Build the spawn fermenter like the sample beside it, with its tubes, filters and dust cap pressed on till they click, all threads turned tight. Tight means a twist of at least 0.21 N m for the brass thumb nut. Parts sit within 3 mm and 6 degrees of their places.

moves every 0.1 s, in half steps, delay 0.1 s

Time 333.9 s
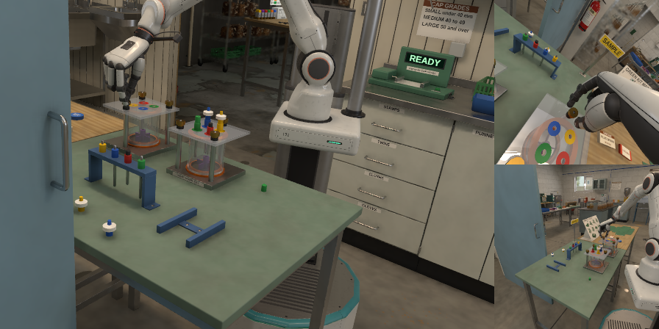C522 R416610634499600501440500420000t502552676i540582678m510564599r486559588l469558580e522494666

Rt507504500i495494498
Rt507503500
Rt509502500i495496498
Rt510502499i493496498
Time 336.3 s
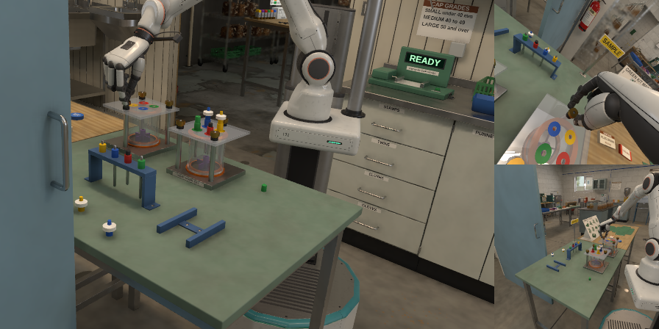C522 R416610634499600501440500420000t505552676i536583678m510564599r486559588l469558580e522494665

Rt512503498i492495497
Rt513504498i492494497
Rt512506498i493493497
Rt510507498i495492498
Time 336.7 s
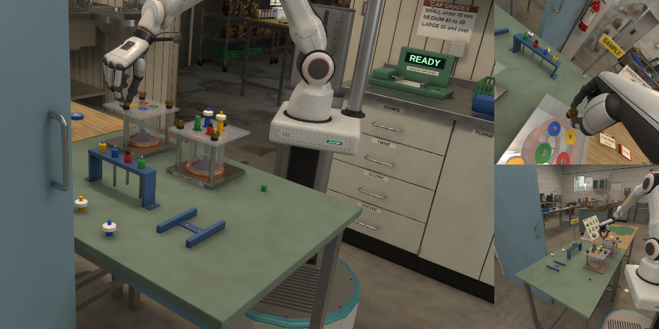C522 R416610634499600501440500420008t514547676i528588678m510564599r486559588l469558580e522494666

Rt505499500i497500500
Rt503497500i499503500
Rt502495500i499504500
Rt498496500i502503500
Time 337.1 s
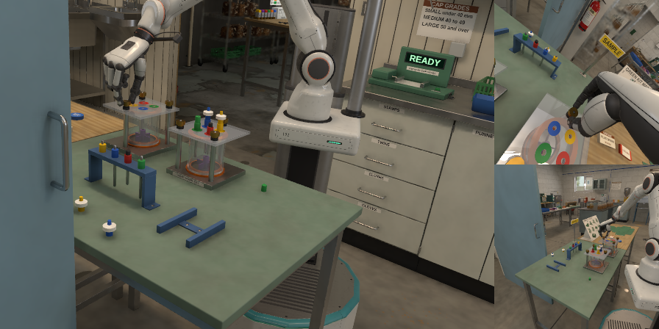C522 R416610634499600501440500420013t521543676i522591678m510564599r486559588l469558580e522494666

Rt490499500i509500500
Rt483505500i516495500
Rt482510500i516491500
Rt489510500i510491500
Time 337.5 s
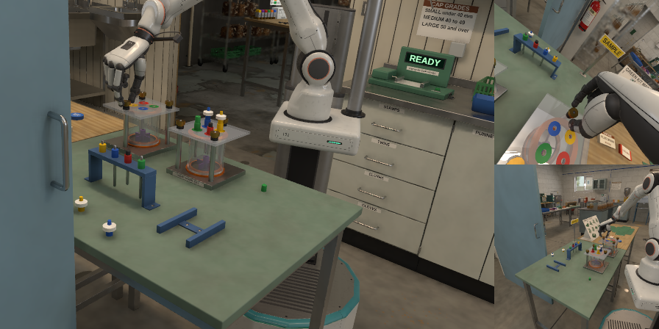C522 R416610634499600501440500420012t508543677i535590678m510564599r486559588l469558580e522494666

Rt498510500i501491499
Rt506510499i496491498
Rt508509499i494491498
Rt507504500i495494498
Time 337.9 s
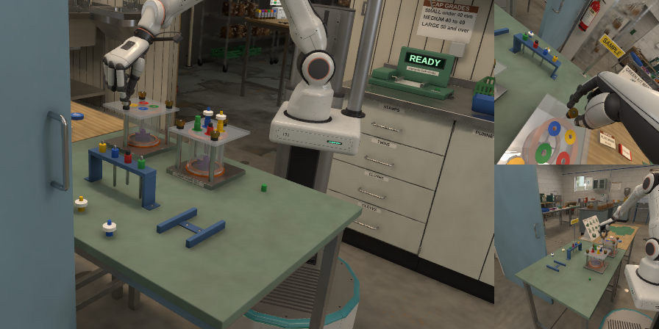C522 R416610634499600501440500420000t503554676i539581678m510564599r486559588l469558580e522494665

Rt508503500i495495498
Rt510502499i495496497
Rt511502498i494496497
Rt511503498i492495497
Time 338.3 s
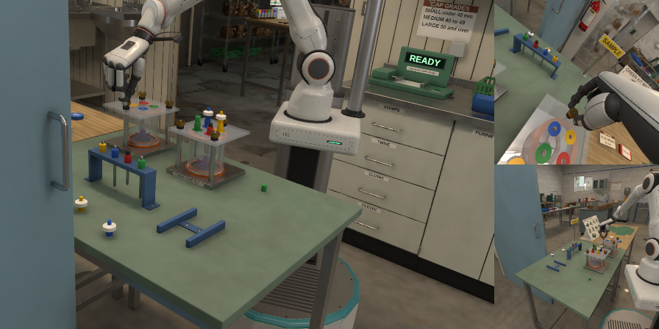C522 R416610634499600501440500420002t507551677i535584678m510564599r486559588l469558580e522494666

Rt512504498i492495497
Rt512505498i492494497
Rt511507498i494492498
Rt509508498i497492498
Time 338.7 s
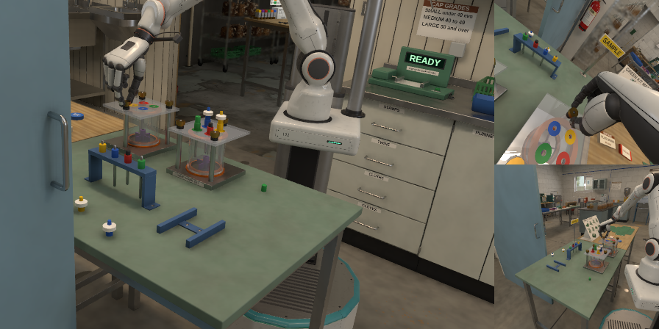C522 R416610634499600501440500420009t517546676i524589678m510564599r486559588l469558580e522494666

Rt504498500i498501500
Rt502495500i499504500
Rt500495500i500504500
Rt493498500i506502500
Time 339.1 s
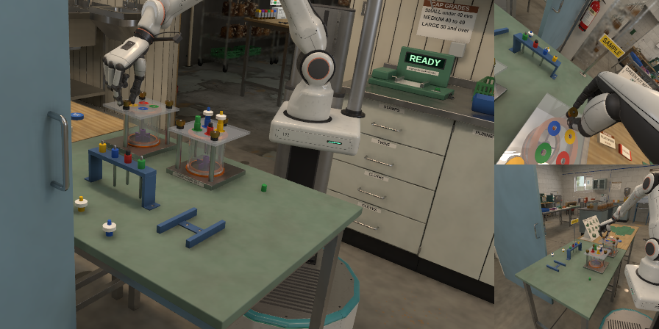C522 R416610634499600501440500420014t522542676i521591678m510564599r486559588l469558580e523494666

Rt485503500i513498500
Rt481509500i517492500
Rt486511500i513490500
Rt495510499i505491499
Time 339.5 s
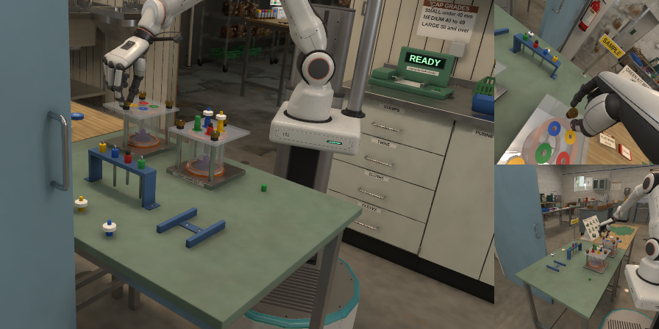C522 R416610634499600501440500420009t504546677i538588678m510564599r486559588l469558580e522494666

Rt504509499i498491498
Rt508509499i495491498
Rt508504500i495494498
hold
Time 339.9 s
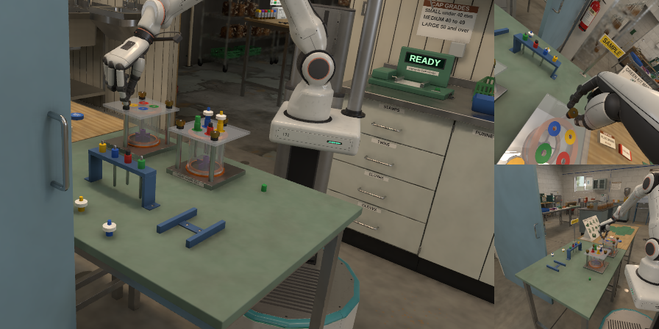C522 R416610634499600501440500420000t504554676i539581678m510564599r486559588l469558580e522494666

Rt508502500i495496498
Rt510502499i494496498
Rt512502499i493496498
Rt513503498i492496497
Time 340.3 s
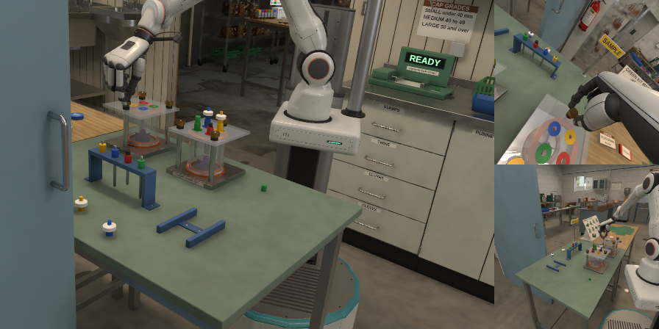C522 R416610634499600501440500420003t507550676i534585678m510564599r486559588l469558580e522494665

Rt513505498i492494497
Rt512506498i492493497
Rt510507498i496492498
Rt505499500i497500500
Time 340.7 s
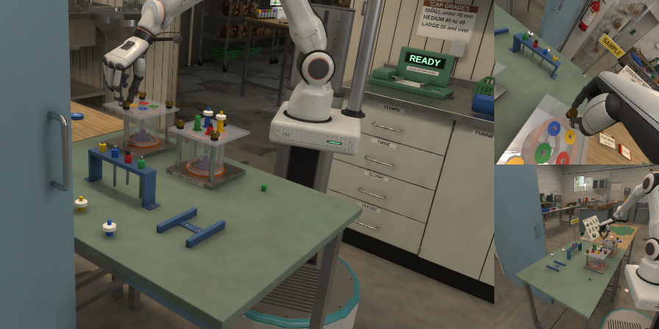C522 R415610634499600501440500420009t518546676i523589678m510564599r486559588l469558580e522494666

Rt503496500i499503500
Rt502495500i499504500
Rt497497500i503503500
Rt488500500i511500500
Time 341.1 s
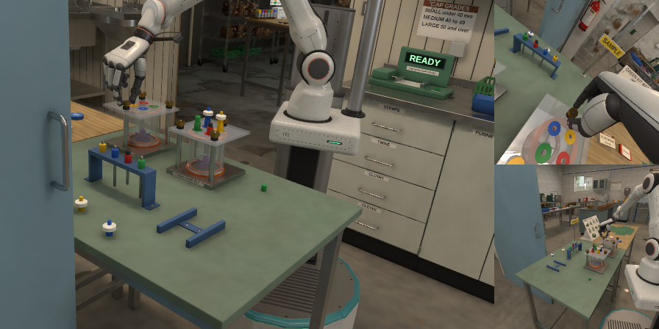C522 R416610634499600501440500420015t522541677i521592678m510564599r486559588l469558580e522494666

Rt482506500i517494500
Rt483510500i516491500
R503500500t491510499i508491499
Rt501510499i500491498
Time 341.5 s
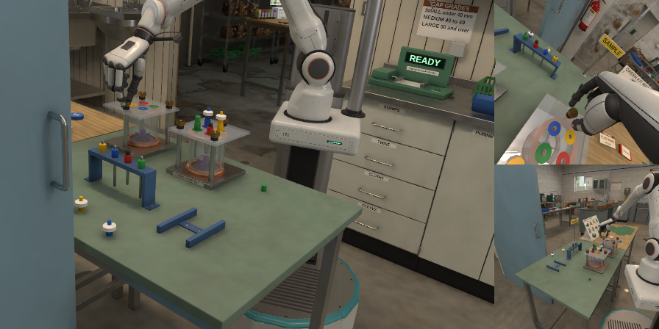C522 R416610634499600501440500420006t502548677i540586678m510564599r486559588l469558580e522494666

Rt507509499i495491498
Rt507508499i494491498
Rt507504500i495494499
Rt508503500i495495498
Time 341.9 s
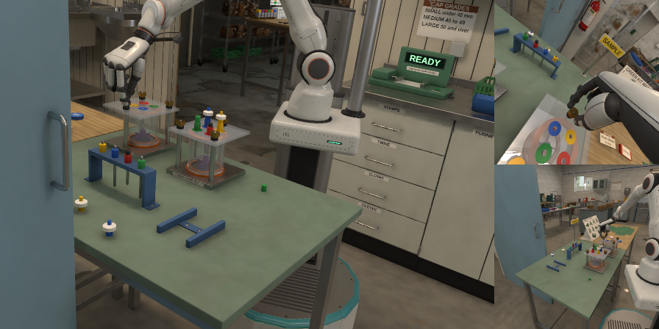C522 R416610634499600501440500420000t504554676i538582678m510564599r486559588l469558580e522494666

Rt510502500i495496498
Rt511502499i493496497
Rt512503498i492495497
Rt513504498i492494497
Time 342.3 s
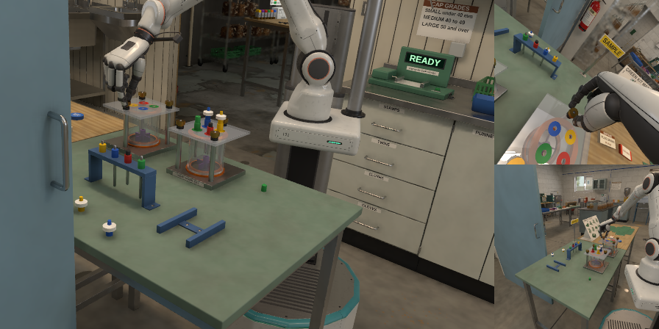C522 R416610634499600501440500420005t509549677i532586678m510564599r486559588l469558580e522494666

Rt512506498i493493498
Rt510507498i495492498
Rt508508498
Rt503497500i498502500
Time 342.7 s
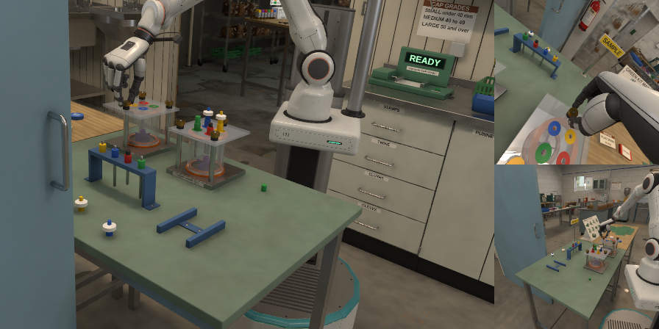C522 R416610634499600501440500420010t520546677i522589678m510564599r486559588l469558580e522494666

Rt501495500i499504500
Rt499495499i501504499
Rt491498499i507501499
Rt484504500i515497500
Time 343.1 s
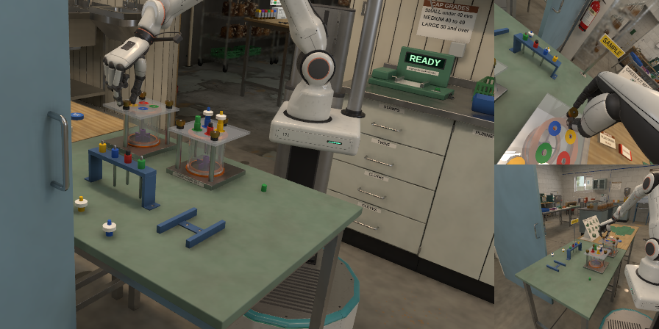C522 R416610634499600501440500420016t521541676i523593678m510564599r486559588l469558580e522494666

Rt481509500i517492500
Rt488510500i512491500
Rt497510500i503491499
Rt505509500i497491499
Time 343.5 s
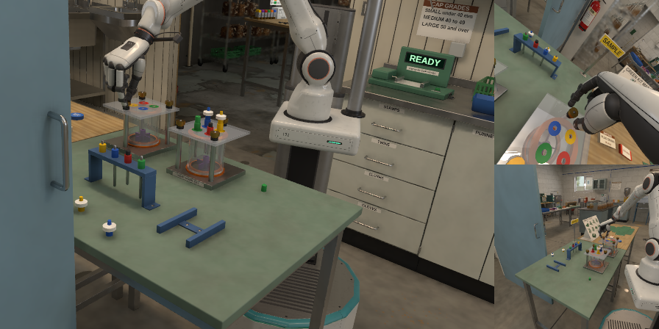C522 R416610634499600501440500420003t501550676i541584678m510564599r486559588l469558580e522494666

Rt508509499i494491498
Rt507504500i495494498
Rt507503500i495495498
Rt509502500i495496498
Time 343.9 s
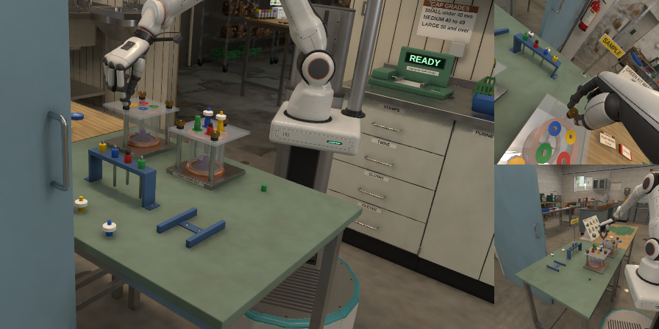C522 R416610634499600501440500420000t504554676i538581678m510564599r486559588l469558580e522494666

Rt510502499i494496498
Rt511503498i492496497
Rt512504498i492495497
Rt512505498i492494497
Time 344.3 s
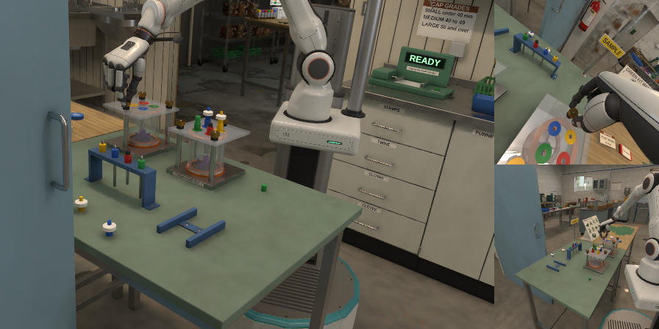C522 R416610634499600501440500420005t510549677i532586678m510564599r486559588l469558580e522494666

Rt511507498i494492498
Rt509508498
Rt505499500i498501500
Rt503495499i499504499
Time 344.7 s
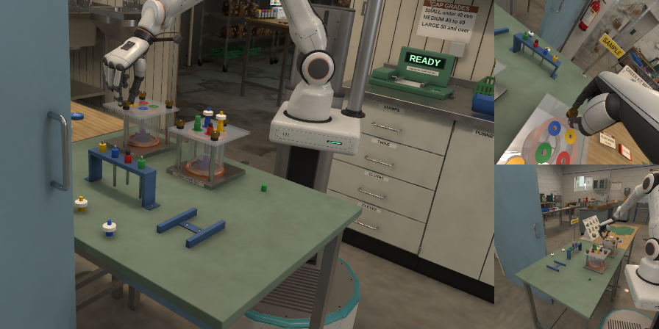C522 R416610634499600501440500420010t520545677i522589678m510564599r486559588l469558580e522494666

Rt501495499
Rt495497500i505502500
Rt486502500i512498500
Rt482507500i517493500
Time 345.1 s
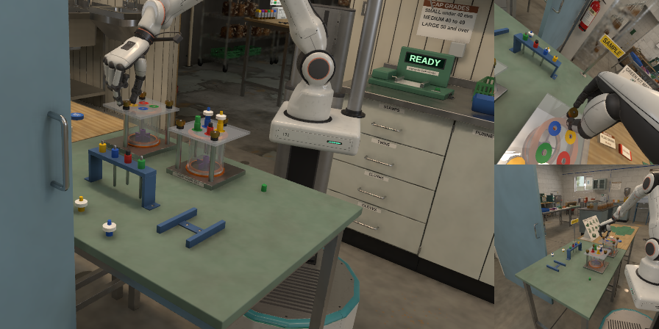C522 R416610634499600501440500420017t518540676i525593678m510564599r486559588l469558580e522494666

Rt484510500i515491500
Rt493510500i506491500
Rt502510500i499491499
Rt507510499i494491498
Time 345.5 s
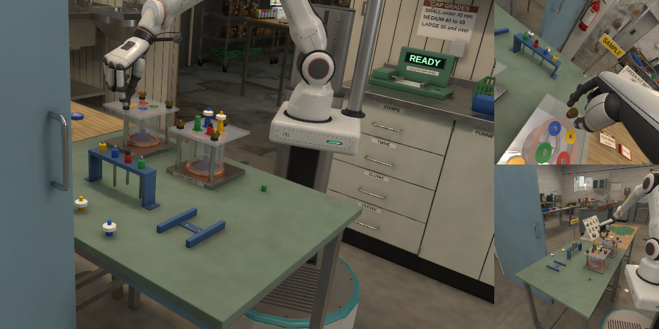C522 R416610634499600501440500420001t501551677i541583678m510564599r486559588l469558580e522494666

Rt508505500
Rt507503500i495495498
Rt508502500i495495498
Rt509502499i494496498
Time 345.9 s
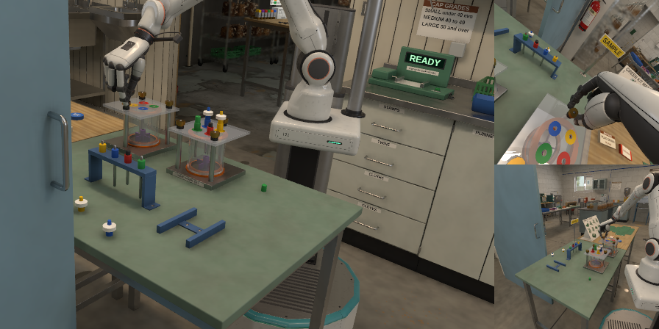C522 R416610634499600501440500420000t505553677i537582678m510564599r486559588l469558580e522494665

Rt511502498i493496497
Rt512503498i492495497
Rt513505498i492494497
Rt512506498i493493498
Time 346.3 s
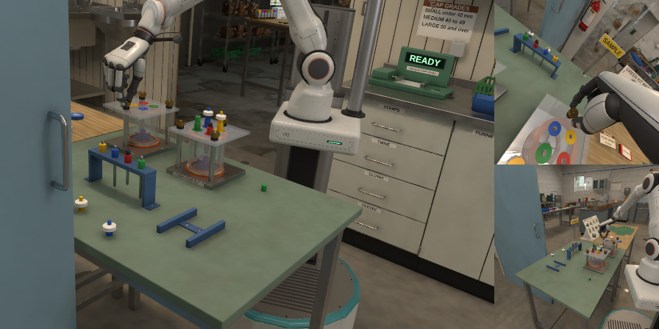C522 R416611634499600501440500420007t512547676i529588678m510564599r486559588l469558580e522495666

Rt511508498
Rt505499500i497500500
Rt503497500i499502500
Rt501495500i499504500
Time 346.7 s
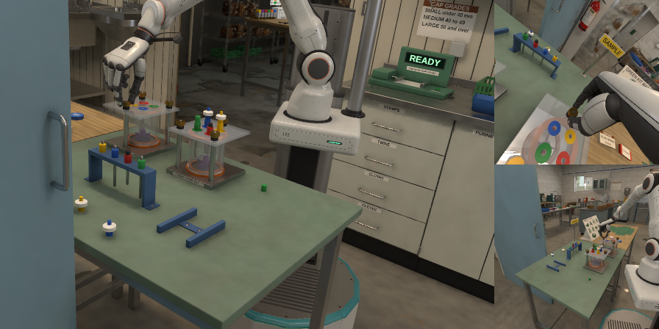C522 R416610634499600501440500420010t521545677i522590678m510564599r486559588l469558580e522494666

Rt498496499i502503499
R501500499t490499499i509500499
Rt483505500i516495500
Rt482510500i516491500
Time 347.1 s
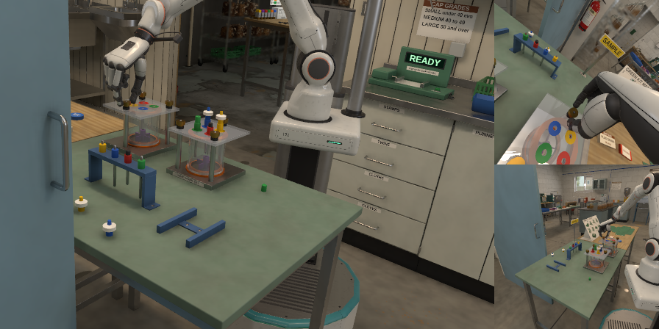C522 R416611634499600501440500420016t515541676i528592678m510564599r486559588l469558580e522495665

Rt489510500i510491500
Rt498510500i501491499
Rt506509499i496491498
Rt508509499i494491498
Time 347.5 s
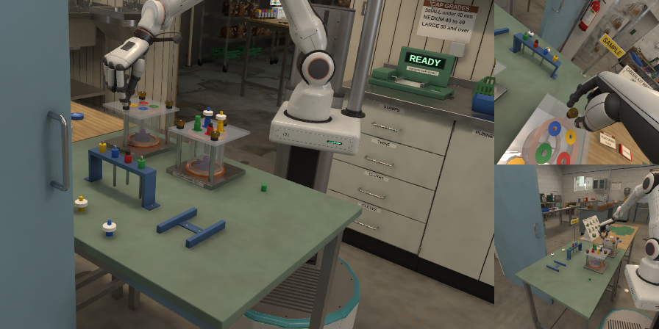C522 R416611634499600501440500420000t502553676i540582678m510564599r486559588l469558580e522495665

Rt508504500i496494498
Rt508503500i495495498
Rt510502500i495496498
Rt511502499i493496498
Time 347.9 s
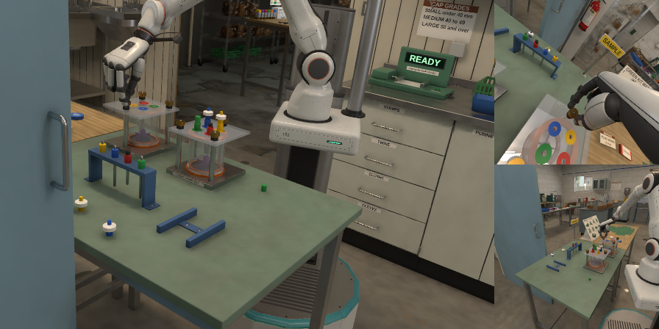C522 R416611634499600501440500420000t505553676i537583678m510564599r486559588l469558580e522495665

Rt512503498i492496497
Rt513504498i492495497
Rt512505498i492493497
Rt511507498
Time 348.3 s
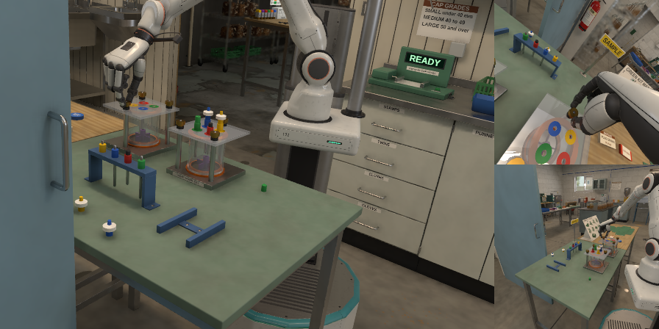C522 R416611634499600501440500420008t514547676i527588678m510564599r486559588l469558580e522495665

Rt509508498i497492498
Rt504498500i498502500
Rt503495500i499504500
Rt500495500i500504500
